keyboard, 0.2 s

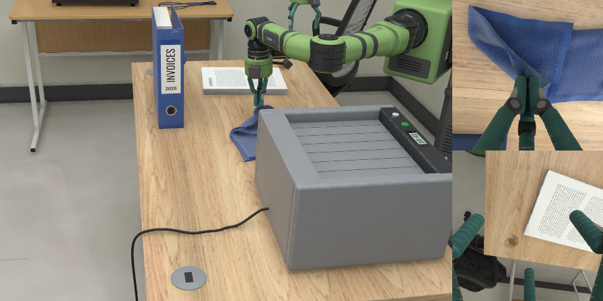R 275 614 2018, 0 100 0, -58 0 -81, 102. L 128 748 1678, 7 100 -3, 70 -7 -71, 5. Camera 839, 2 48 88, 100 -4 0

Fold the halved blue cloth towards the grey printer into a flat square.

L> a34 w19 k1 e2 l3 x4
